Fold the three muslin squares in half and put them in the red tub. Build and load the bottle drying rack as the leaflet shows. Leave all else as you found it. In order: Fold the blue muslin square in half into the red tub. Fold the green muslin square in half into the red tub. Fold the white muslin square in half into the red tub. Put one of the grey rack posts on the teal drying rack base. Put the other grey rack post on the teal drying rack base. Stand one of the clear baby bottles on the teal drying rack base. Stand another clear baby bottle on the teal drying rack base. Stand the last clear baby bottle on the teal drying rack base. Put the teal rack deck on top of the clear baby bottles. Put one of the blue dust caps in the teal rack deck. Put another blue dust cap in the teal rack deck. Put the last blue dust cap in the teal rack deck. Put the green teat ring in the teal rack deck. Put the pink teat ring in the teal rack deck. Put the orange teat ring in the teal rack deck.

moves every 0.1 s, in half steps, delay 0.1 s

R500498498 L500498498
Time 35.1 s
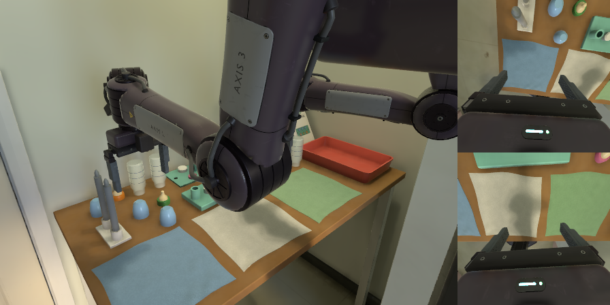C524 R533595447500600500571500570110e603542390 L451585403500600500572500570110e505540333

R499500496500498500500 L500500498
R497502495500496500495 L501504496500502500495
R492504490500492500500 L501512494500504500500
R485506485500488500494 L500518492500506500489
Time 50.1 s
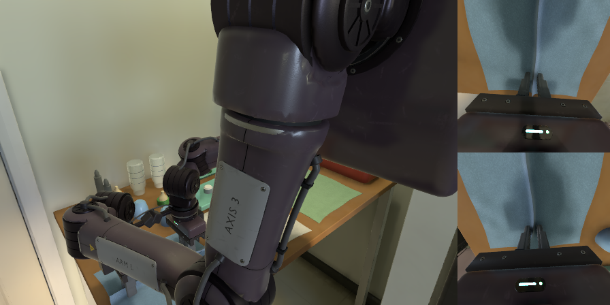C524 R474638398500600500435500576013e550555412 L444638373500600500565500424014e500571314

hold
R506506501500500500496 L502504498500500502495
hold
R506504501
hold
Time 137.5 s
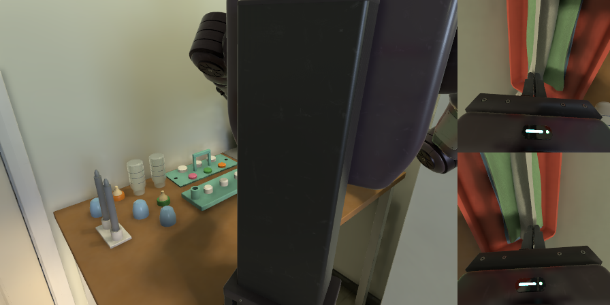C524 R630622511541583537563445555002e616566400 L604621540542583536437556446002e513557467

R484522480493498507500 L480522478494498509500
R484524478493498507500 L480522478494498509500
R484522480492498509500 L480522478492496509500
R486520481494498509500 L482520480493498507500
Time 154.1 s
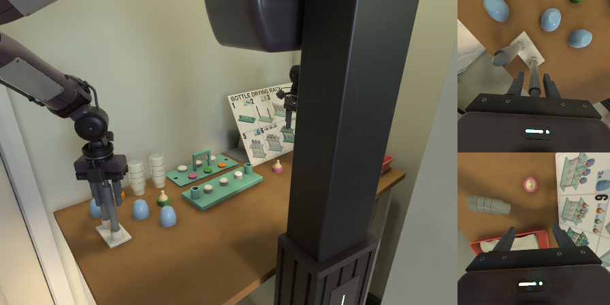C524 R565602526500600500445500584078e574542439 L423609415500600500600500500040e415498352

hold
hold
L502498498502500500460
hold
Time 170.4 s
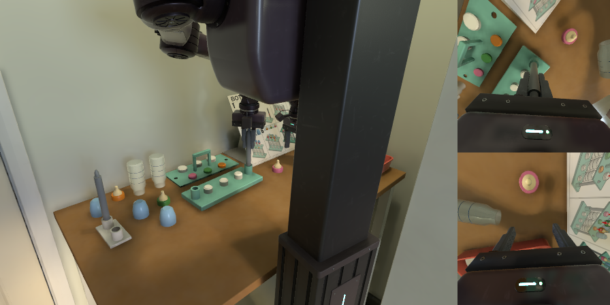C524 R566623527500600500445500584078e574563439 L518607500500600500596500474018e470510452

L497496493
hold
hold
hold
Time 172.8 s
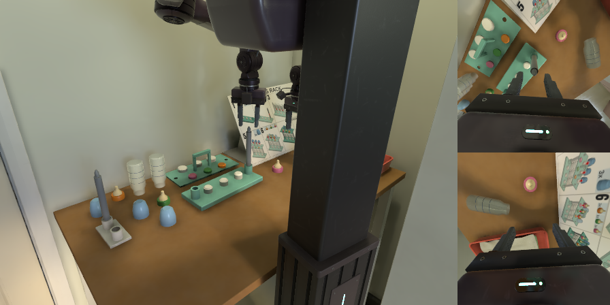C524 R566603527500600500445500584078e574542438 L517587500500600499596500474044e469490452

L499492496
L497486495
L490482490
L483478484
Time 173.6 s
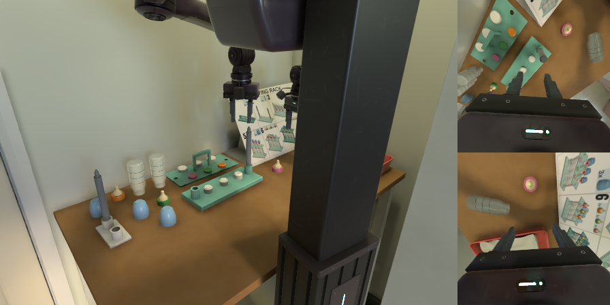C524 R566603527500600500445500584078e574542438 L507581493500600500597500476044e454488449

L431502449500494500500e431478478
L431502447500494500500e432482472
L433502447500496500500
L433502449500496500500
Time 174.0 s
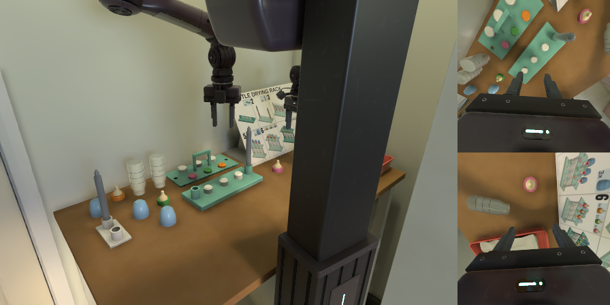C524 R566603527500600500445500584078e574542439 L492581482500600500598500480044e437484442

L431502449500496500500
L431502449498496500500
L431502449500494500500e445488450
L433502449500494500500
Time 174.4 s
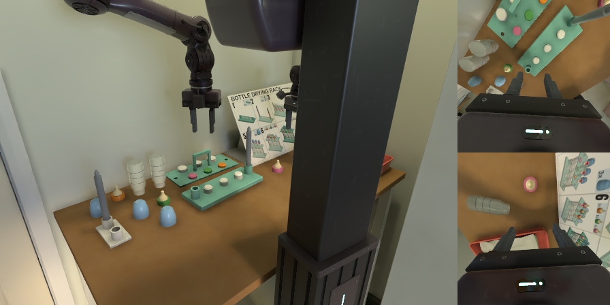C524 R566603527500600500445500584078e574542439 L476582471500600500599500483044e423483430

L431500449500496500500
L431500449500496500500
L431502449500494500500
L433502449500494500500
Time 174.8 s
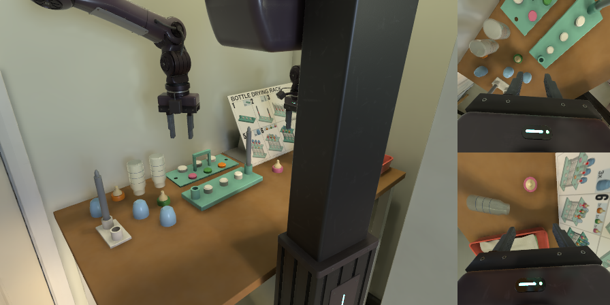C524 R566602527500600500445500584078e574542439 L461582460500600500599500487044e412481415

L433502449500496500500
L433502449500496500500
R500498498 L433502449500494500500
L433502449500494500500
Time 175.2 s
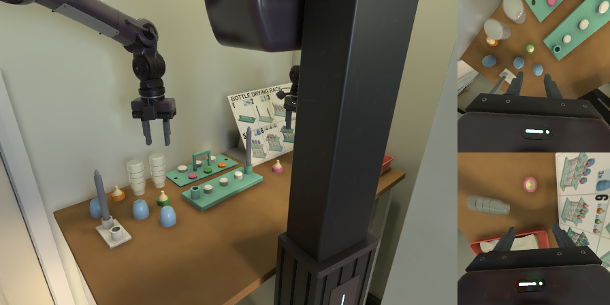C524 R565602527500600500445500584078e574542439 L445583450500600500600500491044e405479398

L433502449500496502500
L433502449500496502500
L432502451500494500500
L432502451500494500500
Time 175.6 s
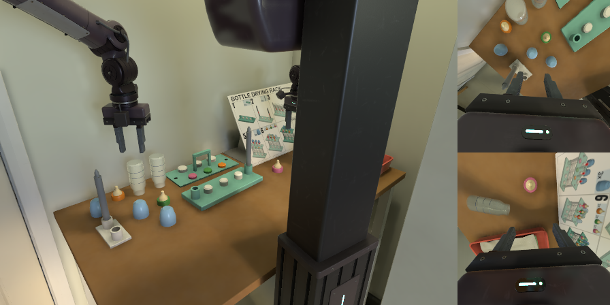C524 R565602527500600500445500584078e574542439 L430584439500600500600500495044e402476381

L435502450500496500500
L438504453500496500500e504488450
L447510460500496500500e503488464
L459516469500496500500
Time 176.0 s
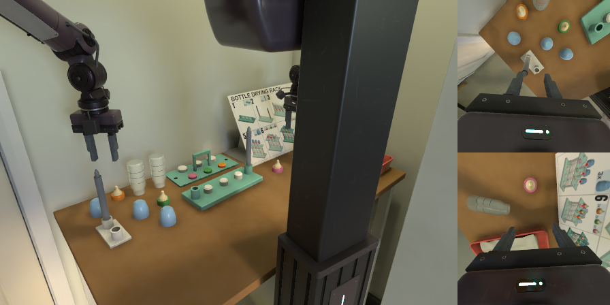C524 R565602526500600500445500584078e574542439 L416585429500600500600500498044e403474368

L475524481
L489528492
L498522498
L502512498
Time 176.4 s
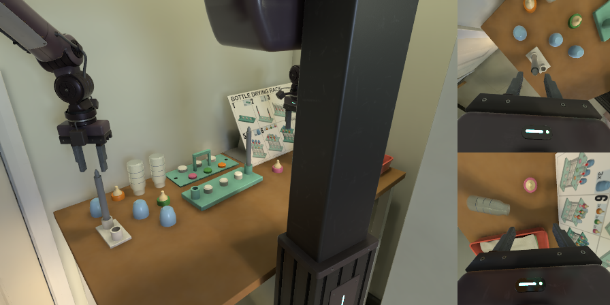C524 R565602527500600500445500584078e574542439 L411591426500600500600500499044e403475368

L504506499
hold
L502498498
hold
hold
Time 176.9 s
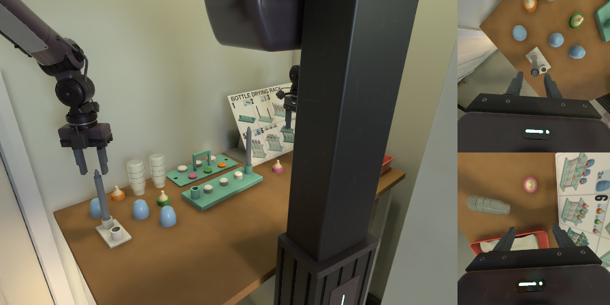C524 R565602527500600500445500584078e574542439 L412592426500600500600500499044e403475369

hold
hold
L504498501
hold
L504498501
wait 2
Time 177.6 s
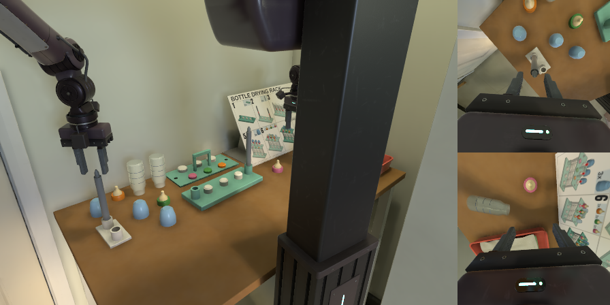C524 R565602527500600500445500584078e574542439 L412592427500600500600500499044e403475369

L502504498500500500497
L504510501
L504520503
L504532503500498502500
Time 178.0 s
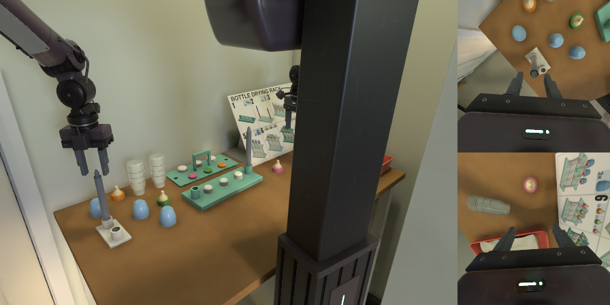C524 R565602527500600500445500584078e574542439 L412594427500600500600500499044e403476371

L504540501
L502544502
L502542500
L504536499
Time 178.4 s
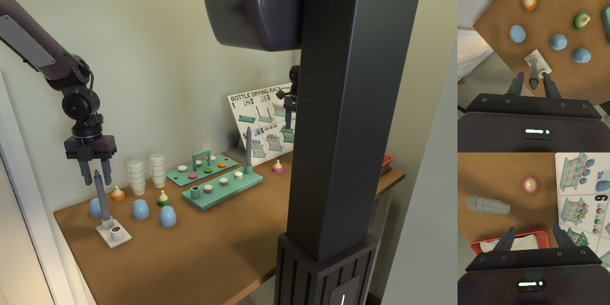C524 R565602527500600500445500584078e574542439 L412603427500600500600500500041e403481376

L502524498
L502514500
hold
hold
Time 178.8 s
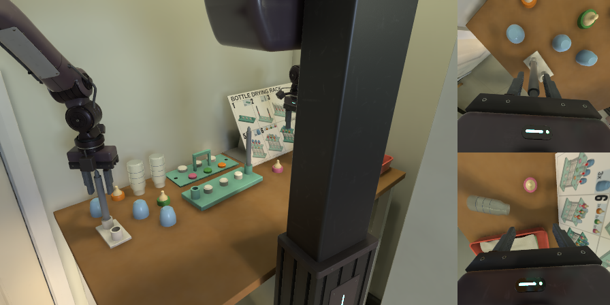C524 R565602527500600500445500584078e574542439 L413609427500600500600500500041e404483378

hold
L502498498500500500460
hold
hold
hold
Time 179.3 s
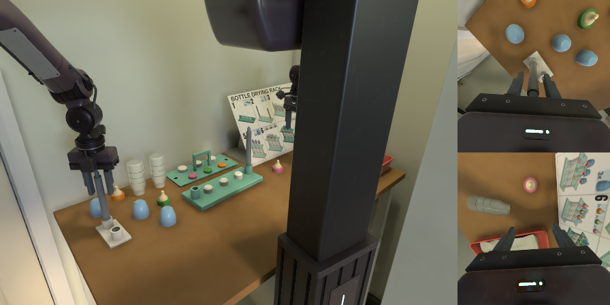C524 R565602527500600500445500584078e574542439 L413609427500600500600500500029e404483378

hold
hold
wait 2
L502492500e499496506
L502486500e498490502
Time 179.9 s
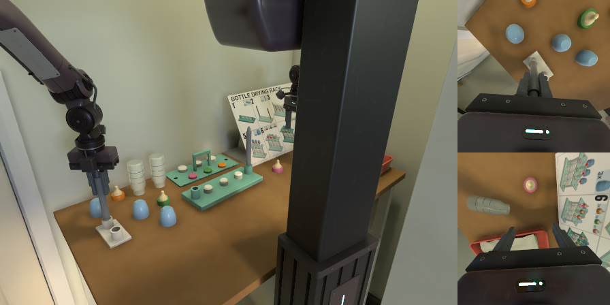C524 R565602527500600500445500584078e574542439 L413609427500600500600500500018e404483378

L500476498e497486493
L500466498
L502456498
L504452499
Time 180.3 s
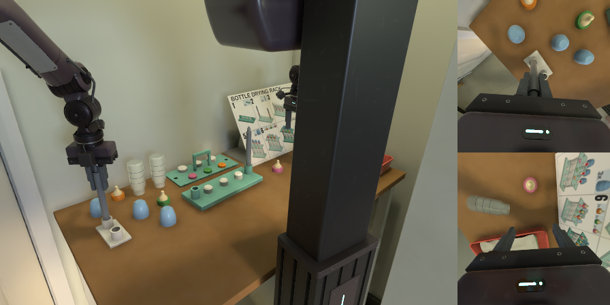C524 R565602527500600500445500584078e574542439 L412602428500600500600500500018e403479375

L506454499
L511458504500502500500
L526466513
L543476521500502500500
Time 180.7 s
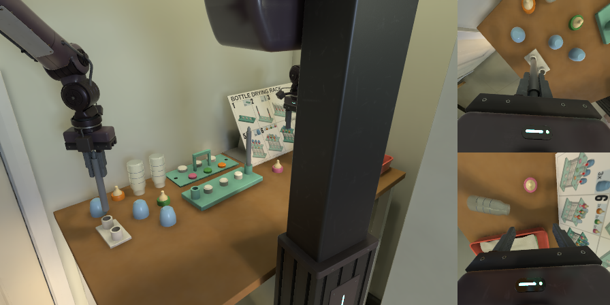C524 R565602526500600500445500584078e574542439 L414593428500600500600500499018e403476372

L561486531500504500500
L572494537500504500500e498508559
L577498540500504500500
L579498541500506500500
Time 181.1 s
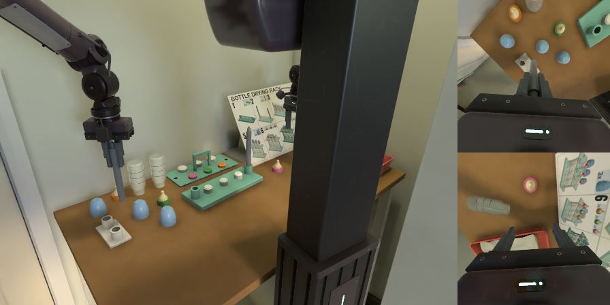C524 R565602527500600500445500584078e574542439 L428591436500600500600500497018e403478382

L578498539500506500500
L578498539
L580498539500504500500e519520577
L578498539500506500500e523516578
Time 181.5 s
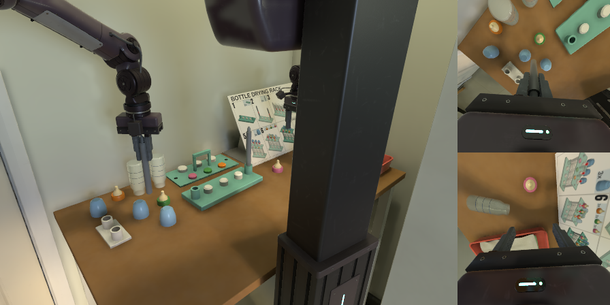C524 R565602527500600500445500584078e574542439 L445590445500600500600500493018e406483398

L575498540500506500500e527514577
L575498540500504500500
L572500537500504500500
L565502532502504500500
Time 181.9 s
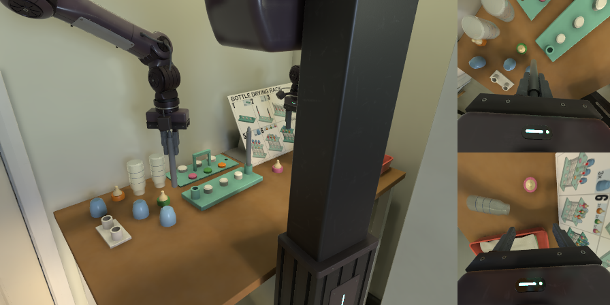C524 R565602527500600500445500584078e574542439 L462590454500600500599500489018e413487414

L549508522
L532512515500502498500
L515516505500502498500
L504516499
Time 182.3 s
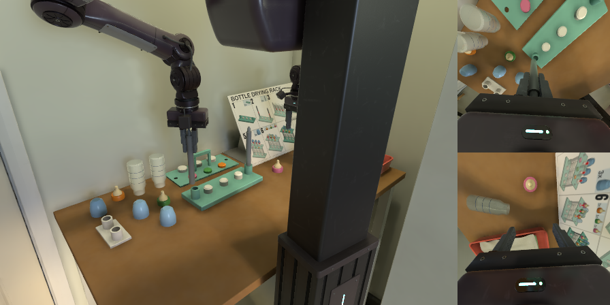C524 R566602527500600500445500584078e574542439 L472593459500600500599500487018e418491421

L500512498
L500508498
hold
hold
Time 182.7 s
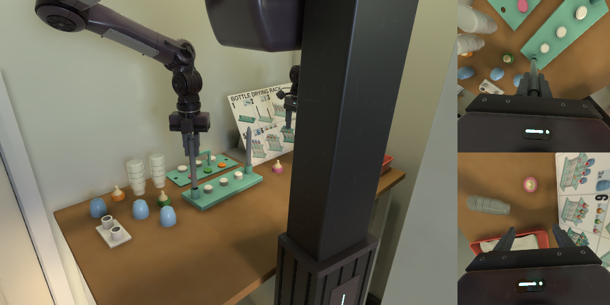C524 R565602527500600500445500584078e574542439 L472596459500600500599500487018e419492421

hold
hold
L498498498
L496500497
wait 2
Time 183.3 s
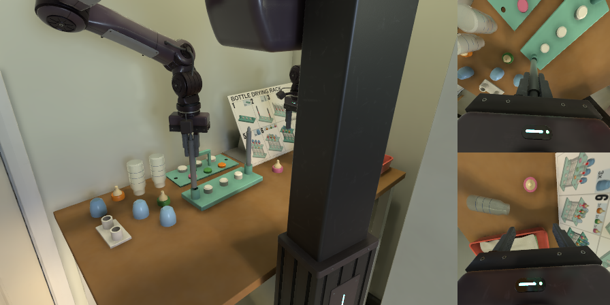C524 R566602527500600500445500584078e574542439 L472596459500600500599500487018e418492420

L501498496
hold
hold
hold
L502500500
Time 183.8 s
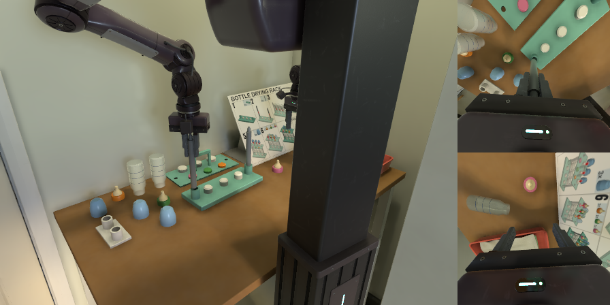C524 R566602527500600500445500584078e574542439 L472596459500600500599500487018e418492420

L504502503
hold
L504500501
hold
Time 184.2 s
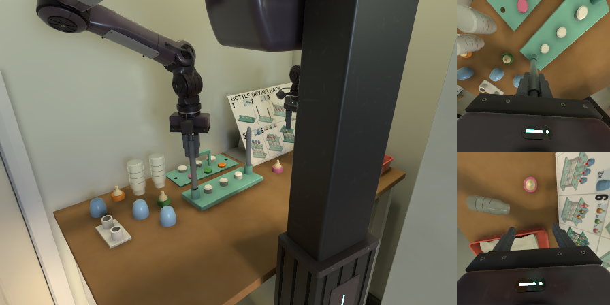C524 R566602527500600500445500584078e574542439 L472596460500600500599500487018e419492421

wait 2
L500500498
L502502500
L502504500
L502506500
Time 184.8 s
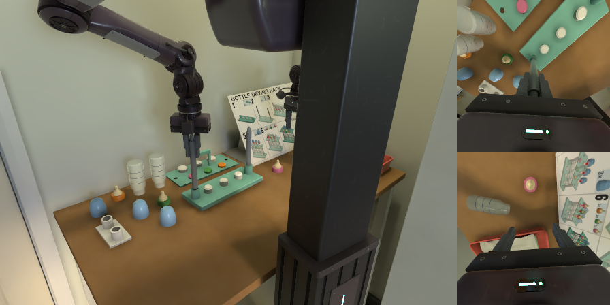C524 R566602527500600500445500584078e574542439 L473597460500600500599500487018e419493421

L500508500
L500510498
L502510498
L502510498e503500505
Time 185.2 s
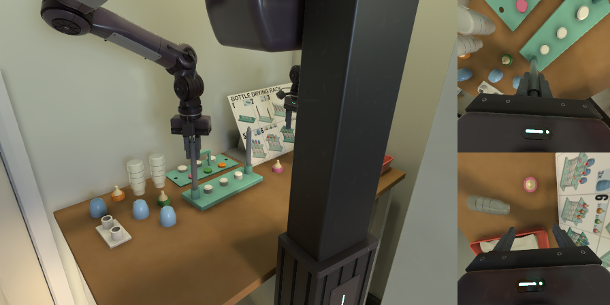C524 R565602527500600500445500584078e574542439 L473599460500600500599500487018e420494422

L502510498
L500508500
L502508500
L502510498
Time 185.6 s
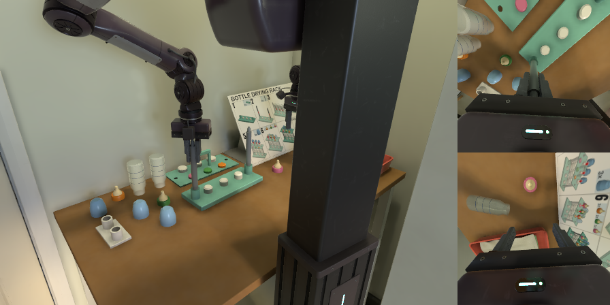C524 R566602527500600500445500584078e574542439 L473601460500600500599500487018e421494423

L502510498
L500508498
L500508498
L502510500
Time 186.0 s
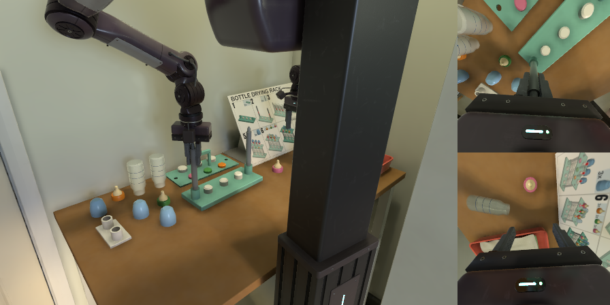C524 R565602527500600500445500584078e574542439 L473604460500600500599500487018e422496422

L502510500
L502508498
L502510498
L502510498
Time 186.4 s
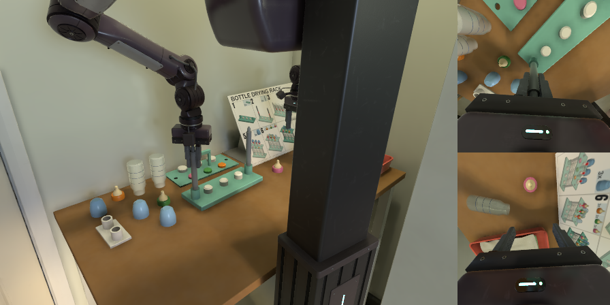C524 R565602527500600500445500584078e574542439 L473606460499600500599500487018e422497423

L500498498
hold
L500500500500500500500
hold
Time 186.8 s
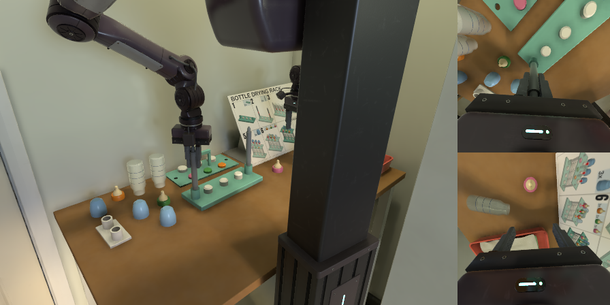C524 R565602527500600500445500584078e574542439 L473606460500600500599500487018e422497423

hold
hold
L500500498502500498526
hold
